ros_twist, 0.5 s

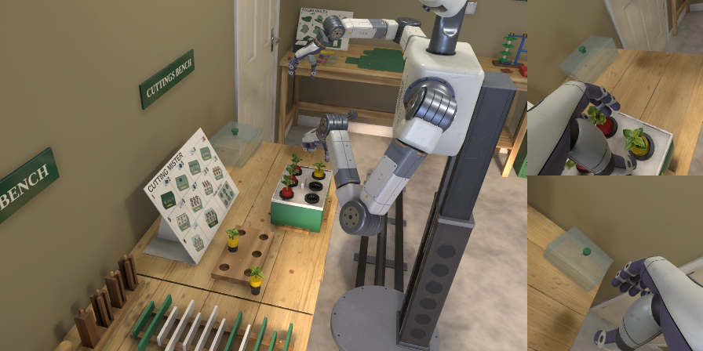R 500 -384 1181, 0 0 -100, 100 0 0, 65, tips 15 7 125, 21 87 125, 4 87 125, -12 88 122, -27 88 109. L 364 -67 1011, -12 -23 -97, -77 64 -5, 66, tips 15 -6 125, 24 -87 126, 6 -87 125, -10 -41 66, -21 -39 59. Base. Camera 227 1280 1771, 21 -81 -54, -96 -26 2

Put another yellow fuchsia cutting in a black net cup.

right_twist: {linear: {x: 0.000, y: 0.000, z: 0.000}, angular: {x: 0.00, y: 0.00, z: 0.00}}
right_gripper: {position: 0.065}
right_thumb: {thumb_x: 0.000, thumb_y: 0.000, thumb_z: 0.000}
right_index: {index_x: 0.000, index_y: 0.000, index_z: 0.000}
right_middle: {middle_x: 0.000, middle_y: 0.000, middle_z: 0.000}
right_ring: {ring_x: 0.000, ring_y: 0.000, ring_z: 0.000}
right_little: {little_x: 0.000, little_y: 0.000, little_z: 0.000}
left_twist: {linear: {x: 0.112, y: 0.202, z: -0.008}, angular: {x: 0.00, y: -0.01, z: 0.00}}
left_gripper: {position: 0.068}
left_thumb: {thumb_x: 0.000, thumb_y: 0.003, thumb_z: 0.000}
left_index: {index_x: 0.000, index_y: -0.002, index_z: 0.000}
left_middle: {middle_x: 0.000, middle_y: -0.002, middle_z: 0.000}
left_ring: {ring_x: 0.000, ring_y: 0.000, ring_z: 0.000}
left_little: {little_x: 0.000, little_y: 0.000, little_z: 0.000}
cmd_vel: {linear: {x: 0.000, y: 0.000}, angular: {z: 0.000}}
